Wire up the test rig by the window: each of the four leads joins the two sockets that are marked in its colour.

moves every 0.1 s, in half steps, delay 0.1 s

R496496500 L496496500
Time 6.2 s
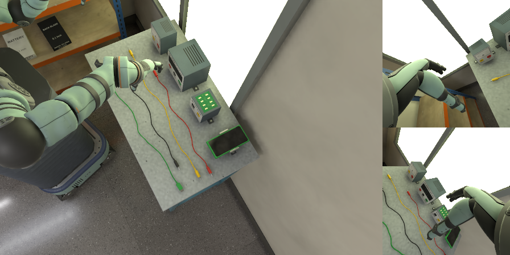C571 R482710357500600500568500573081t513490603i518589604m503590605e433633283 L433718441500600500432500427080t513510603i518411604m503411605e368729428

B500496497
B499487489
B497474479
B495462469
B494452461
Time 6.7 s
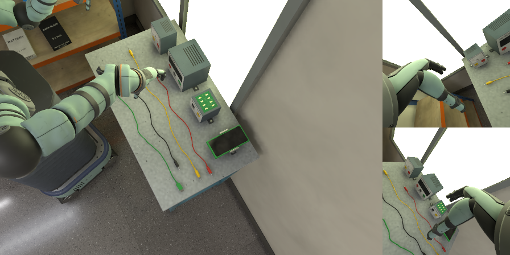C571 R486709347500600499572500570081t513490603i518589604m503590605e434633276 L440718433500600499428500430080t513510603i518411604m503411605e374729423

L506496486 B493445455
B492442453
B492442453
B493446455
B494451459
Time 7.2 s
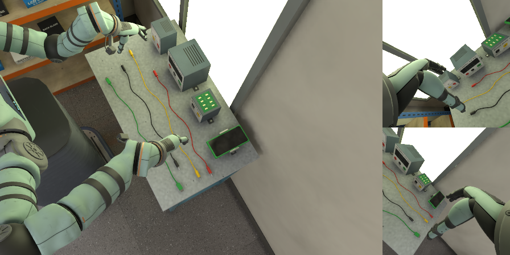C571 R502710296500600500583500556081t513490603i518589604m503590605e437633238 L472718388499600500417500444080t513510603i518411604m503411605e403729393

B495460467
B496471476
B498484487
hold
hold
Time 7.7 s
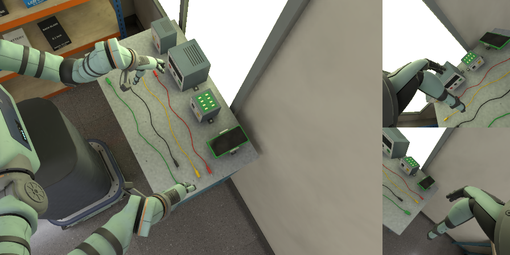C571 R506710268500600501588500548081t513490603i518589604m503590605e436633214 L484718363499600501412500452080t513510603i518411604m503411605e418729372

hold
hold
hold
hold
hold
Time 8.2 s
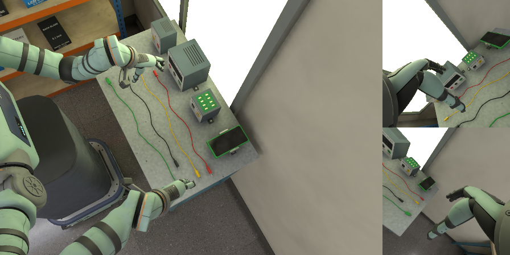C571 R506710270500600500587500549081t513490603i518589604m503590605e436634214 L484718365500600500412500452080t513510603i518411604m503411605e418729372

hold
hold
R497500503 L497500503
R498512500e505520495 L498512499e503512503
R500526500e505536495 L498526499e506534490
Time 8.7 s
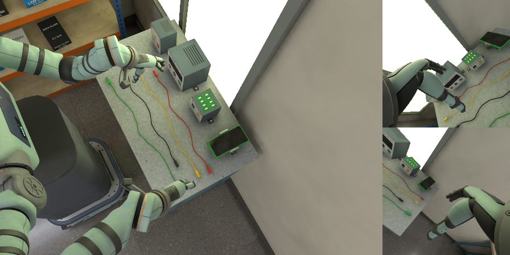C571 R506710270500600500587500549081t513490603i518589604m503590605e436633214 L484718365500600500413500452080t513510603i518411604m503411605e418729372

R500540500e504546501 L500542500e506550476
R499548502e505546505 L503556503499500502500e502558485
R497550503e506544507 L503566505497500505500e500558502
R497542503498500500500e503540505 L503562505e503554505
R497534503e499538506 L501556506499500502500e505552503
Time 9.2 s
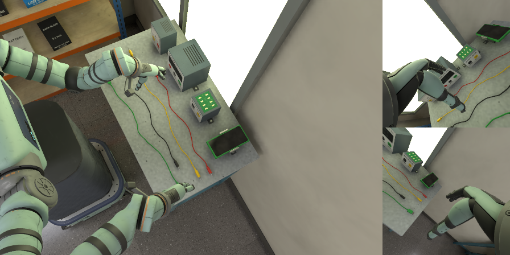C571 R506724270500600500587500549081t513490603i518589604m503590605e437644214 L485734365497600499413497452080t513510603i518411604m503411605e419742370

R496536501e499540506 L501560504497500505500e505552503
R496536499e497540505 L503558503497500505500e507550502
R498536499e498540507 L505560503497500505500e505552505
R496534501e498540507 L505562503497500505500e505552505
R496530501e495542503 L503560505497500505500e507552502
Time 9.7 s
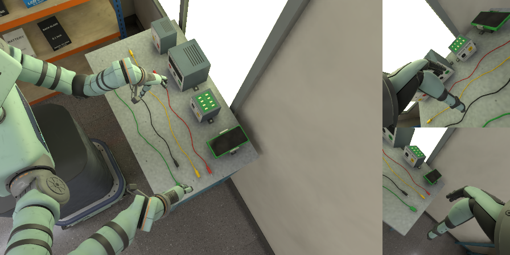C571 R506735270499600500587501549081t513490603i518589604m503590605e436655216 L486752366493600496413492452080t513510603i518411604m503411605e420757371

R496522499502500500500e488544501 L501546504e510548491
R494510499e487534499 L499524502e511532487
R494498499e493514498 L498504500500500500500e507510494
Re503500497 Le501496504
R496496499
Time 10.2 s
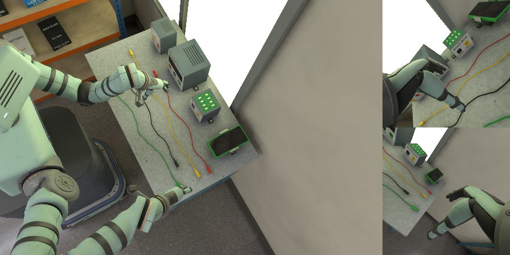C571 R506739270500600501587500549081t513490603i518589604m503590605e433664217 L488760367491599495413490452080t513510603i518411604m503411605e422768368

hold
hold
L498498500 E510498
E535492
E568485
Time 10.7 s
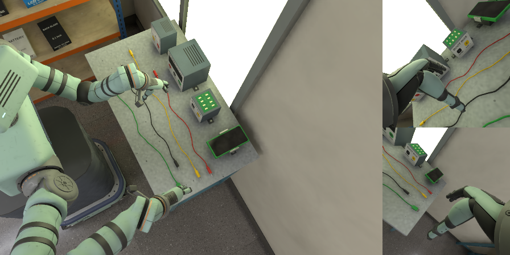C571 R506739270499600500587500549081t513490603i518589604m503590605e433663217 L487760367491599495413489452080t513510603i518411604m503411605e421767369

E599478
E617474
E619473
E602477
E571484
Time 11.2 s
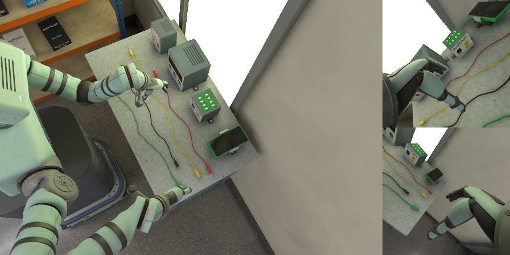C571 R506739270499600500587500549081t513490603i518589604m503590605e433663217 L487760367491599495413490452080t513510603i518411604m503411605e421767369

hold
hold
hold
hold
hold
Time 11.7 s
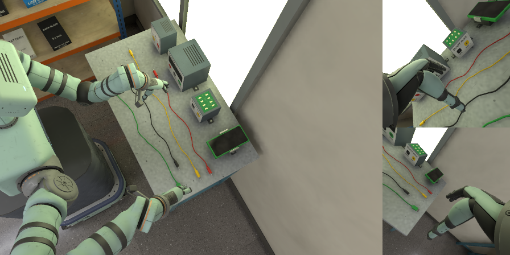C571 R506739270499600500587500549081t513490603i518589604m503590605e433663217 L487760367491599495413490452080t513510603i518411604m503411605e421767369

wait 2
Lm500501500
Li498500500m500516499
Li497500500m500537488
Li496500500m501547468
Li497500500m502536463
Lm501516473
Li499500500
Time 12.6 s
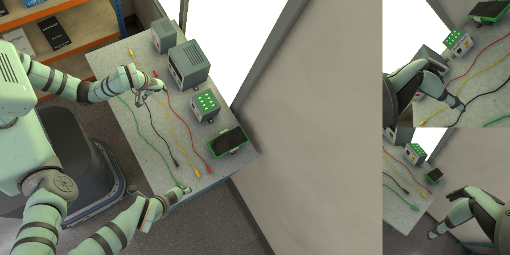C571 R506739270499600500587500549081t513490603i518589604m503590605e433663217 L487760367491599495413489452063t513510603i514411604m504459578e421767369

Lm500502494
Lm500501495
Rm500499500
Ri498500500m500484499
Ri496500500m500463488
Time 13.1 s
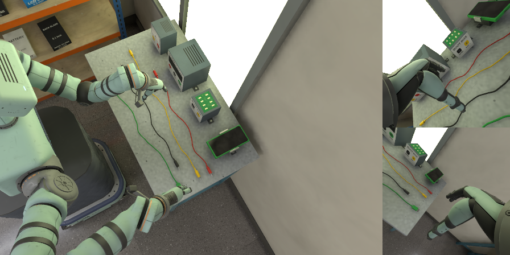C571 R506739270499600500587500549081t513490603i518589604m503589605e433663217 L487760367491599495413489452060t513511603i513411604m505464563e421767369

Ri496500500m501453468
Ri497500500m502464463
Rm501483473
Rm501496488
Rm500498494
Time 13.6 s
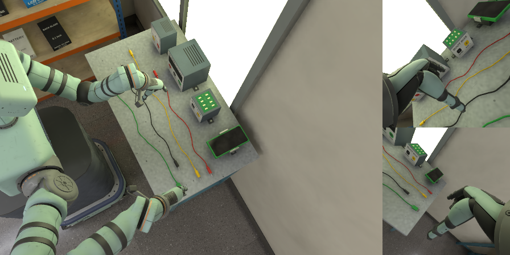C571 R506739270499600500587500549061t513490603i513589604m505537570e433663217 L487760367491599495413489452060t513511603i513411604m505464562e421767369

Rm500500495 Li500501500
R503502504499498497500t500506501i500495501m500500497e513506498 L496500507502500501500t500494501i500506501
R510510510496496495500t500509500i499490498e529514493 L497504514503500502500t500491499i500510497e501502523
R521520516494496494500t500512495i500488494e548526488 L496508523506500501500t500488495i500514490e499502538
R530528521492494493500t500513488i500487487e560532490 L495510529509500500500t500487489i500513487e496504548
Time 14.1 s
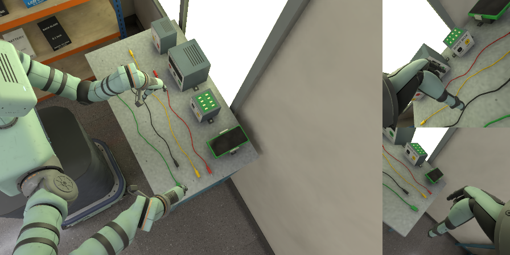C571 R507740271501600499587500550053t513495604i513583605m505537563e436665216 L487761368490599497413490452052t513505604i513418605m505464562e421767371

R534536526491492491500t500511488i500489489e570538493 L494514536512502502500t500488488i500510490e495502559
R537538528490492490500t500510491i500490493 L493518542514502503500t500489491i500510495e492500564
R539538529490490490500t501511496i501490498 L494518544514500503500t501489496i501510499e490498563
R542542528490490490500t501510498i501490499 L493520546514500503500t501491498i501505500e489496560
R542542528491490488500t501510499i501495500 L493520546514500503500t501496499i501505500e486496558
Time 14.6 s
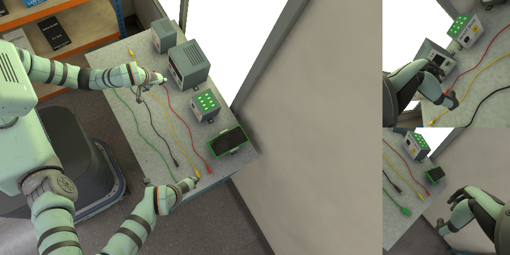C571 R517751277509599491583498556025t513513591i513564592m505537563e454677213 L486766378488599509413493451024t513487591i513437592m505464562e419768386

R541542530491490488500i501495500 L493520546514500503500i500504500
R539540529490490490500t500502499i501494498m500500499 L492520548516502504500i500503500
R539540529490490490500t499494500i500497500 L493520549516502504500t500499500
R540542531488490489500t500499500 L494520547514500503500t500496500
R540542531488490489500t500502499i500497499 L493520546514500503500t500498500i501503499
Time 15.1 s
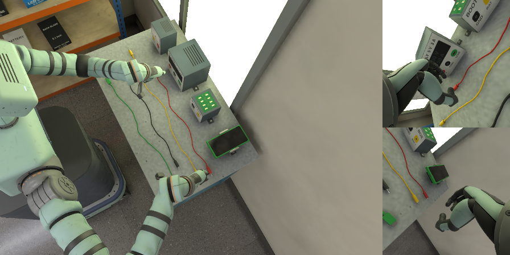C571 R530763284519597483577496564013t514520590i515555591m505537562e471708211 L485772392484596523413497451016t514482590i514442592m505464562e415767400

R541542530489490487500t501514496i502488494m500500498 L494520544514500503500t500493498i501508497m501500498
R539542529491490488500t500501500i500501500m500500501 L495520543515500502500t500499500i500501500m500499500
R536540527490490490500t500500501 L497522535512502502500i499497501
R530538524490490490500t500496502 L500524525508502502500
R523538520491492491500 L502524517506500501500m500500501
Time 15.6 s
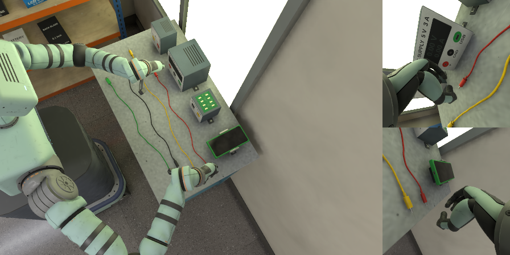C571 R542775292529592476571496570008t514524590i515553590m505536562e479728220 L484779404482591536412501452011t514478590i515445591m505463561e410765410

R516536513494494494500 L503524511506500501500
R510530508496496495500 L505520507504500500500
R504522505496496495500 L503514504503500499500
R499512502 L499506502
R497502501
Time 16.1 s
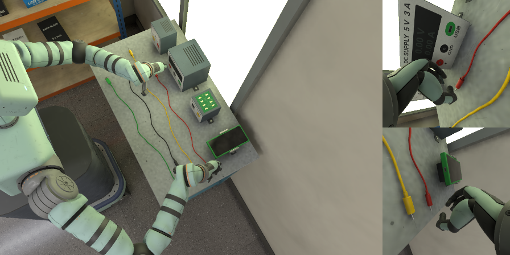C571 R547785295536589472567497574011t514523590i515556591m505536563e481737225 L486785407481589541412503452013t514479590i514442592m505463562e410764412

R497498501 L497498501
hold
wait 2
R497494501
R496492500 L496494500
R496492500
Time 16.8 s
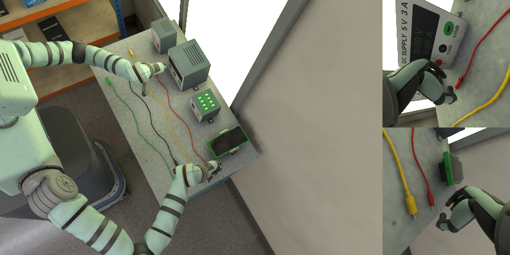C571 R547786295536589472566497575011t514523590i515556591m505536563e481737225 L486786407481589541412503452013t514479590i514442592m505463562e410764412

hold
hold
R499516502 L499510502
R498536503 L499524502502500501500
R496536507 L499526502
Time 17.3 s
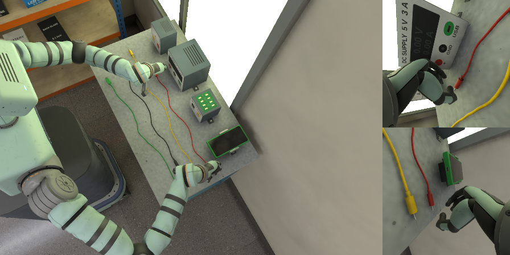C571 R547787295536589472566497575011t514523590i515556591m505536563e481738225 L486787407481589541412503452013t514479590i514442592m505463562e409764412

R491526511 L497520501
R485514519 L497514501
R485504524 L497512501
R485502524 L497512501
R488504518 L497512501
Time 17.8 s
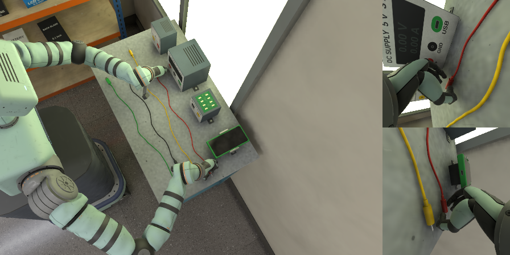C571 R545794299536589472566497575011t514523590i515556591m505536563e481744228 L486793407480589542412503452013t514479590i514442592m505463562e408765412

R491504511
R495504504502500501500t502500501
Li500501500
R499502502500500500500i500501501 Lt501500501
Rt503502501i500498501 Lt501498501i501503500
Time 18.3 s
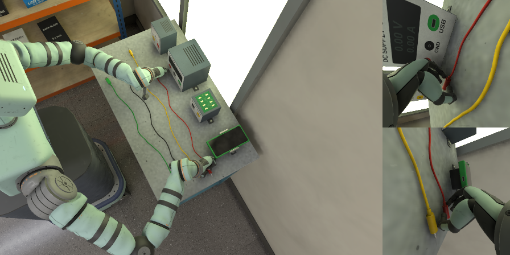C571 R544794301536589472566496575010t513523590i515555591m505536563e481745230 L486794407481589542412503452013t514479590i514442592m505463562e408765412

R499500502t502504501i500496501 L499500502t501496501i501505500
R499498502 L499498502
Rt501503500i500495500 Lt501497500i500505500
Rt501502500i501495500 L497498501i500505500
Ri501495500 Lt500498500i500505500
R497498498t500497500i500497500 Lt500498500i500505500
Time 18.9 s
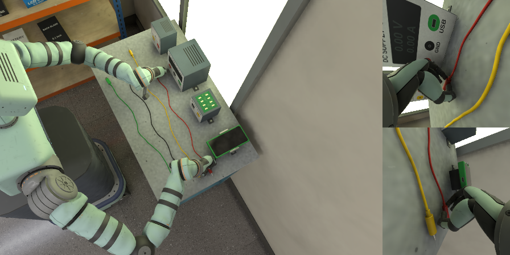C571 R544794302536589472566496575004t514527590i515551592m505536563e481745230 L486794407480589542412503452006t514475590i515448591m505463562e408765412

Rt501500499i500498499m500500499 Lt500497500i500505500
Rt501503498i501497498m500500497 Lt500499500i500501500
Rt501506498i501495497 Li500502499
Rm500500497 Lt501497498i501504497m500500497
Rm500500497 L497498501t501495497i501506496
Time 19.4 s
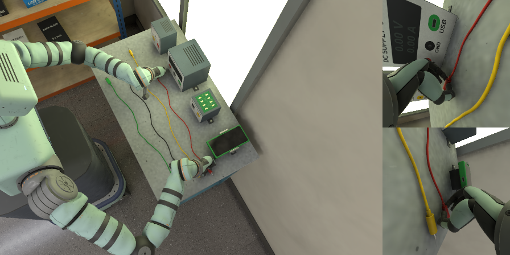C571 R544794302536589472566496575003t514527589i516549590m505537560e481745230 L486794407480589542412503452003t514473590i515451592m505463562e408765412

R496490500t501505498i501495498 L497490501t502491496i502509495
R489478499500498500500i501496499m500500497 L497478501t501493497i501507497m500500497
R483460506500490500500i501495499 L496468500501506498500t501495498i501506498e502488513
R477446524500482500500t501505498m500500497 L491462500501512498500t500495498m500500497
R474432538499474502500t501506498 L487458502498518499500m500500497
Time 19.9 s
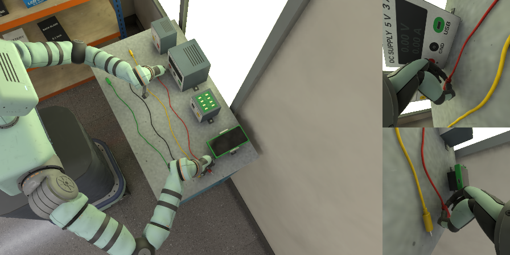C571 R542790302537589474564496577002t514528590i516548591m505537556e481742228 L486791407481589542412504454002t515472590i515453591m505463558e408764413

R470422550501468503500 L485454506497526501500
R469418556501466503500t501507497i500494497m500501498 L484454507499530502500
R470420559501466503500t501508496i501492496 L483462509497532501500m500500498
R470422561501466503500t502509496 L484472512497532501500
R469422563501466503500t502511495i502490495 L486478517497532501500
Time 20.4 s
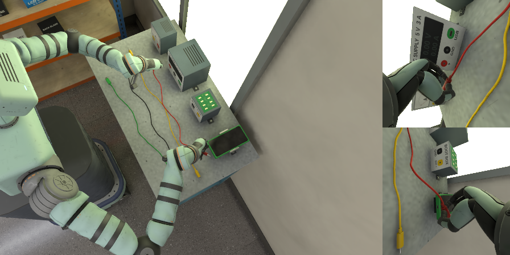C571 R535770316542590485540497592002t514528590i515548591m505537553e486733231 L483780409492589544403503476002t515473590i516453591m505463555e403760423

R469422563500466504500t502509496i502492496 L487482520497532501500m500499499
R469426565501466503500t502511495i502491495 L487486520497532501500t501494498
R466434570501466503500t502509496 L487486520497532501500e464472535
R461444574501466503500t501505498i499495497 L487488520497532501500e464472532
R455458580501468503500 L487488520497532501500t500494497
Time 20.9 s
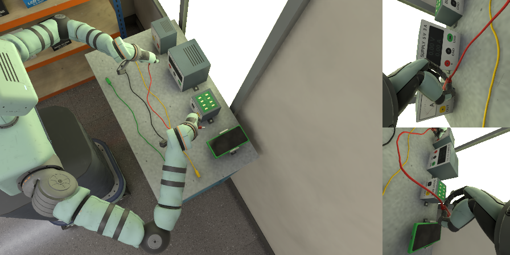C571 R527751334542591498508498600001t514529590i519547591m505538553e493726242 L480776414505590543400502507002t515472590i516453592m505462553e393753433

R453474584501470503500 L487488520497532501500
R451494585501472503500 L487486520497532501500
R449508584502476501500 L487486520498532499500t501495498
R448520581502480501500 L488488518498532499500
R449532579502482501500t502508497i501494497 L488488518499532502500
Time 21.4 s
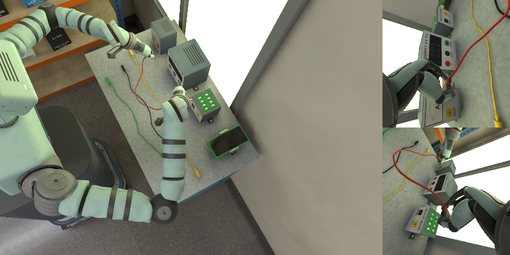C571 R514746358539592510481498598002t514528590i516547591m505538553e498726261 L477773419517591538407502537002t515472590i516453592m505462553e383747440

R450536578502484501500t502509496i501492496 L487488520499532502500
R449538575502484501500t502510495i501491495 L488486521497532501500
R448540577502484501500t502511494i501490494 L489486519497532501500
R448538577502486501500t503513493i502489493 L488488518499532502500
R452536574500486500500i502488493 L489488519500532500500t500493497i501507496
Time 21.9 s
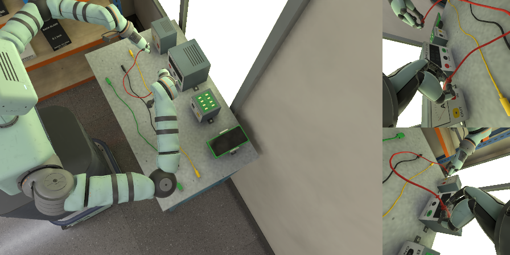C571 R500757380535592516465497594001t514529590i516547591m505538553e496734281 L475770424526592529423502563002t515472590i516453592m505462553e377741444

R456536571500484500500t502514493i502487493 L494488519498532499500t500495498i501506497
R470532566502484501500t502514493 L503492520497530501500t500494497
R489524560502486501500 L513496521499528502500t501493497i502507496
R502518549502488501500 L518498517500524500500t501491496i502509495
R508514539502490501500 L519500511500518500500t501490495i502510494
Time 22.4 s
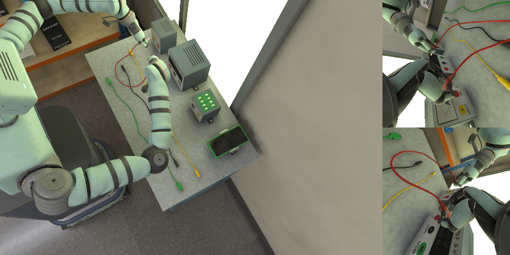C571 R491767400532593520452497588001t515529590i516547592m505538553e489738300 L475769430533592519444503583002t515472590i516453592m505462553e378740444

R508506523502492501500 L513498505500510500500t501489494i501511493
R503498506 Lt502487493i502512492
Rt502512494i502489493 Lt501489494i502510493
Rt502508497i501493496 Lt501493497i501507496
Rt502506497i501494497 Lt501495498i501505497
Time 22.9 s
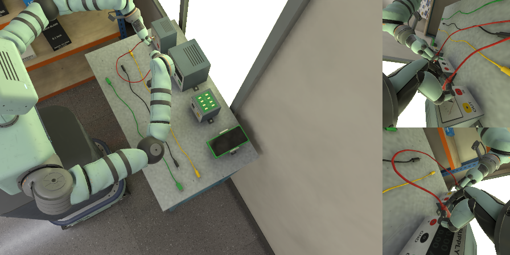C571 R492769406530593522447496585001t515529590i516547592m505538553e486738306 L478769432535592516452503587002t514472590i515453592m505462553e382740443

hold
Rt501507497
R503498495 L503498495
hold
hold
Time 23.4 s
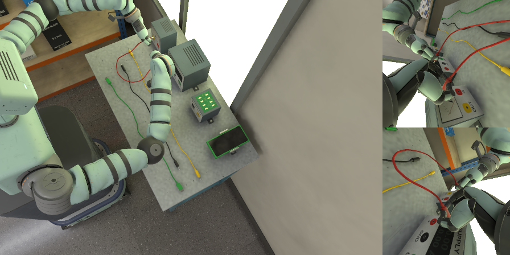C571 R493769406530593523447496585002t515528590i516547592m505538553e486738306 L478769432535592516451503587002t515472590i515453592m505462553e383740443

hold
R497514498 L497512496
R496532500499500502500 L498532495500502500500
R497544501498498503500 L501544494499502502500
R497548501498498503500 L501548494
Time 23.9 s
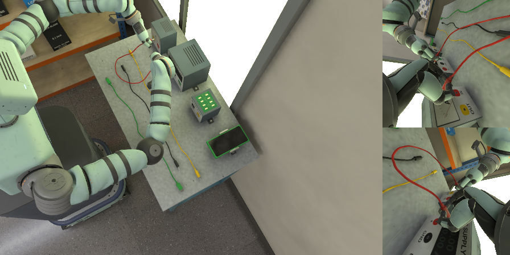C571 R493773406530593522447496585002t515528590i516547592m505538553e485740306 L478773432535592515452504588002t515472590i515453592m505462553e383742442

R499542502 L504542493500502500500
R502532501499500502500 L505532496
R505516503 L507518499
R508504502 L510506503
R506500501 L506500501
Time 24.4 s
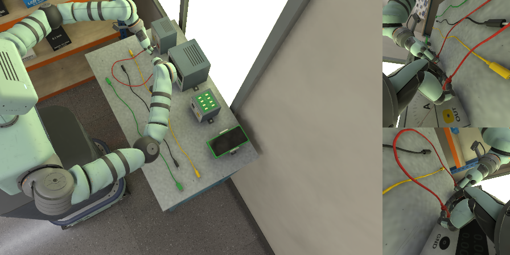C571 R493784408527594521447496585002t515528590i516547592m505538553e482744308 L480784431534593514453504588002t515472590i515453592m505462553e384748439

hold
L499496497
hold
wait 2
R501496498 L501496498
R503496499 L503496502
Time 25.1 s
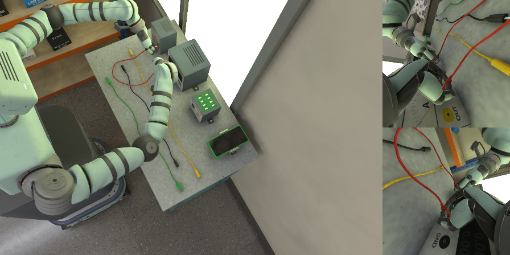C571 R494784408527594521447496585002t515528590i516547592m505538553e482744309 L481784432534593514453504588002t515472590i515453592m505462553e385748439

R503496499 L503496502
R503496499 L504496500
R503496499
hold
hold
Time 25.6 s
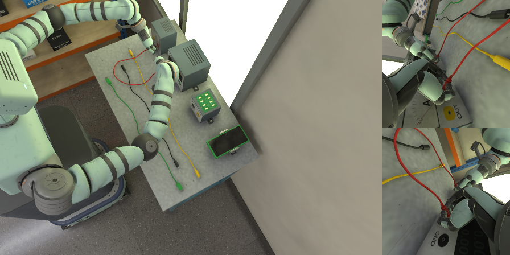C571 R495784409527594521447496585002t515528590i516547592m505538553e481743310 L482784433534593514453504588002t515472590i515453592m505462553e387748438

hold
hold
R497496496
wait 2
Rt501510495i501491495 L501496498t501492496i502508495
R502496497t501512495i502490494 L503496499t501490495i502510494
R505498498t501512494i502489494 L504496500t501489495i502511494
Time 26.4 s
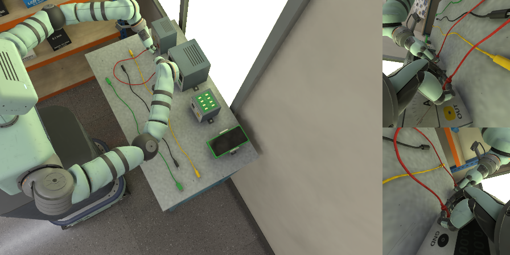C571 R495784409527594521447496585002t515528590i515547592m505538553e481743310 L482784433534593514453504588002t515472590i516453592m505462553e387748438

R507498499 L506496501
R510496499t502514493i503487492 L508498502t501487494i501512493
R509496500t502517491i502485490 L509498505t501485493i503514491
R510498503t502519489i502484488 L510498506t502483491i504516489
R511498501t503521487i504482486 L509498505t502481489i504518486
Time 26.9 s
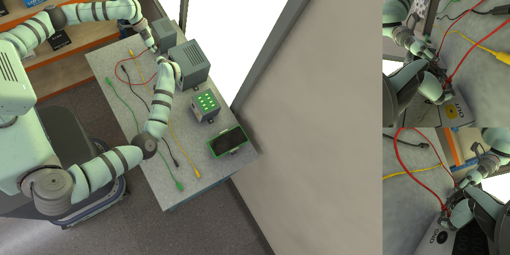C571 R497784409527594521447496584001t515529590i515547592m505538553e481743311 L484784433534593514453504588002t515472590i516453592m505462553e389748438

R510498499500500500500t503522485i505480484 Lt502479487i505520484
Rt503523485i505479483 Lt502478485i505522482
hold
L505496503
R507496499
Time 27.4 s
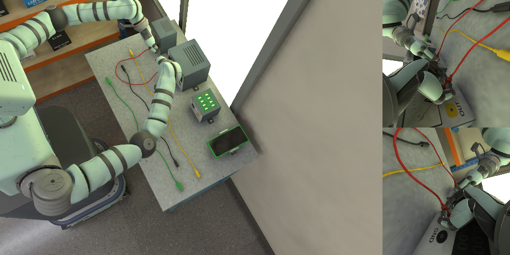C571 R497784410527594521446496584001t515529590i516547592m505538553e480743312 L484785434534593514453504588001t516471590i516453592m505462553e390748437

R509496500 L508496502
R512498502 L510498503
R514498503 L510498506
R514498503 L510498506
hold
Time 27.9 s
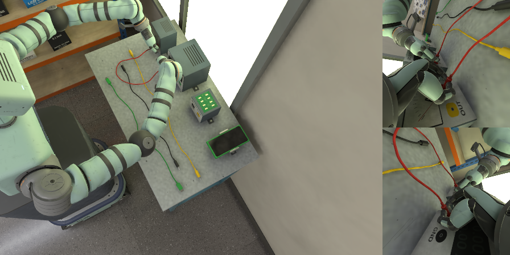C571 R498784410527594521446496584000t516530590i516547592m505538553e479742313 L485785434534593514453504588001t516471590i516453592m505462553e391748437

R509496500
hold
hold
R505496498 L503496502
R502496497 L500496500
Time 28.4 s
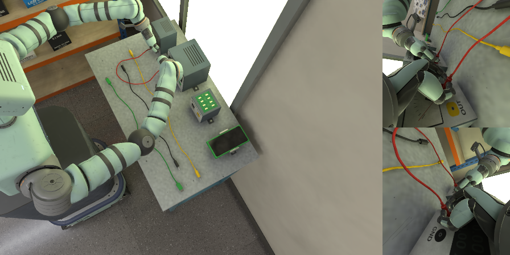C571 R498784411527594521446496584000t516529590i516547592m505538553e479742314 L486785434534593514453504588001t517471590i516453592m505462553e392748437

R497496496 L497496496
R494496494 L496496495
L496496495
Rt502521487i505480484 Lt500482489i504519485m500500499
Rt502517490i504483488m500501499 Lt499486492i503516488m500499498
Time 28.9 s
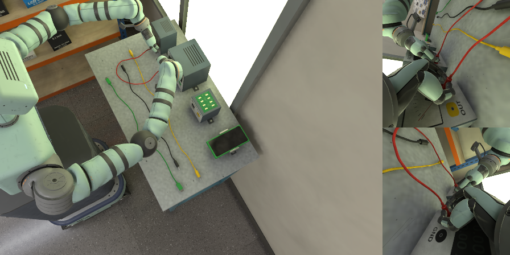C571 R498785410527594521447496584000t515530590i515547592m505538553e480742313 L485785434534593514453504588001t516471590i516453592m505462553e390748437

Rt501513493i503487491 Lt498490495i502512492
Rt501510495i503489493 Lm501500500
Lm500500501
L497494496t500487493i502514490
R497496496 Lt501485492i502515489m500500501
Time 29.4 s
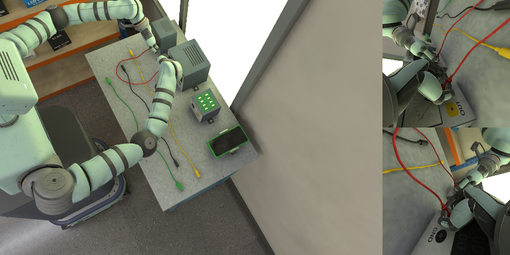C571 R498784410527594521447496584002t515529590i515547592m505539552e480742312 L485785434534593514453504588002t514472591i517453592m506462552e390748438

Lt502482490i503517487
L497494496t502483490
Lt502485492i503515489
Lt501488494i502513491
Rt500506498i501494497 Lt500494497i501507496
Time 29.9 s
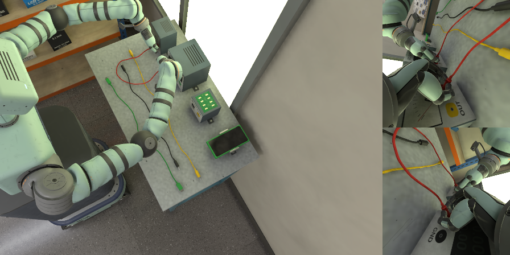C571 R498784410527594521447496584002t515529590i515547592m505539552e480742312 L485785434534593514453504588002t514472591i516453592m506462553e390748438

R499496497t500501500i500499500 L499494497t500499500i500501500
Rt500499500i500501500 Lt500501500i500499500
Rt500498500i500501500 Lt500502500i500498500
R497486496t500498499i500502499 L497486496t500502499i500498499
R492468493t500497499i499503499m500500501 L494468494t500503499i500497499
